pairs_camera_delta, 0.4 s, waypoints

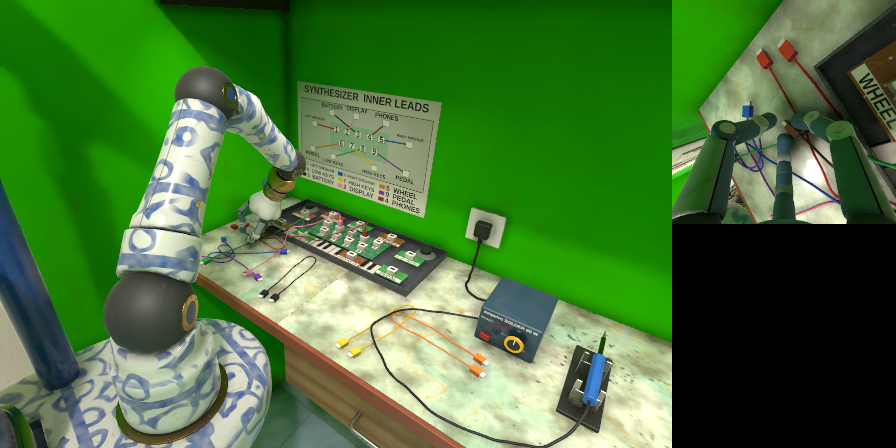R -240 24 1047, -52 68 52, 81 59 4, 21, tips 0 -18 147, 15 9 146, -16 9 147. Base. Camera 1427, 3 -88 -47

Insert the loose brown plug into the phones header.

position x=+2 y=+5 z=+2 rotation rx=+0.1 ry=+0.1 rz=+0.1 grip=-10 thumb thumb_x=+0 thumb_y=+6 thumb_z=+0 index index_x=-3 index_y=-2 index_z=+0 middle middle_x=+5 middle_y=-3 middle_z=+0 | base forward=+0 left=+0 turn_left=+0.0
